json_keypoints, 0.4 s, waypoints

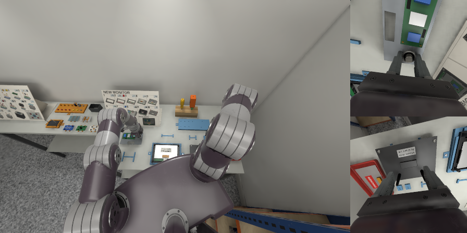R 163 -327 118, 0 0 -100, 44 90 0, 76. L 496 52 22, 0 0 -100, 90 -44 0, 34. Base. Camera 6 -31 929, 50 -23 -84, -41 -91 0
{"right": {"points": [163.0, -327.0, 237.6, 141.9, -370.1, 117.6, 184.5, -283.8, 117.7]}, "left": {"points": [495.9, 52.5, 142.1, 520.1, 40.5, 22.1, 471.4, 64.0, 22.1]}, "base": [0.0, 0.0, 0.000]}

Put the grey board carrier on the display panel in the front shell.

{"right": {"points": [163.1, -327.2, 237.6, 142.0, -370.2, 117.5, 184.7, -284.0, 117.7]}, "left": {"points": [494.7, 51.0, 162.5, 503.6, 46.5, 42.4, 485.4, 55.3, 42.5]}, "base": [0.2, 0.0, 0.000]}
